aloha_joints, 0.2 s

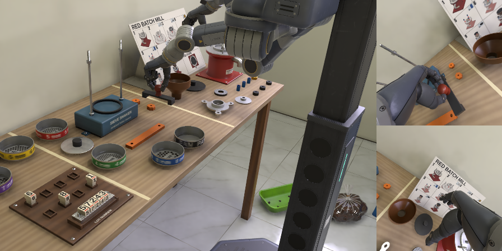R joints 13 42 -5 99 8 -104 -3, 552 -249 250, 0 0 -100, 100 0 0, 96, tips 15 -12 123, 21 106 124, 4 106 125, -13 107 122, -28 104 102. L joints -77 84 108 99 -60 -39 -34, 501 38 134, 1 0 -100, -100 -5 -1, 21, tips 15 -28 124, 24 -66 125, 6 -63 125, -10 -43 56, -22 -42 51. Torso joints 629. Base. Camera -370 1111 742, 49 -73 -48, -81 -59 7
[-1.344, 1.473, 1.889, 1.725, -1.054, -0.687, -0.587, 0.22, 0.015, -0.028, 0.124, 0.024, -0.066, 0.125, 0.006, -0.063, 0.125, -0.010, -0.043, 0.056, -0.022, -0.042, 0.051, 0.221, 0.739, -0.095, 1.721, 0.147, -1.811, -0.047, 1.00, 0.015, -0.012, 0.123, 0.021, 0.106, 0.124, 0.004, 0.106, 0.125, -0.013, 0.107, 0.122, -0.028, 0.104, 0.102, 0.629, 0.000, 0.000, 0.000]

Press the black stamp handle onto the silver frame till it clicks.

[-1.353, 1.469, 1.916, 1.836, -1.044, -0.675, -0.536, 0.07, 0.016, -0.038, 0.122, 0.022, -0.058, 0.123, 0.006, -0.060, 0.123, -0.010, -0.043, 0.056, -0.021, -0.041, 0.051, 0.222, 0.735, -0.095, 1.721, 0.147, -1.806, -0.048, 1.00, 0.015, -0.012, 0.123, 0.021, 0.106, 0.124, 0.004, 0.106, 0.125, -0.013, 0.107, 0.122, -0.028, 0.104, 0.102, 0.631, 0.000, 0.000, 0.000]
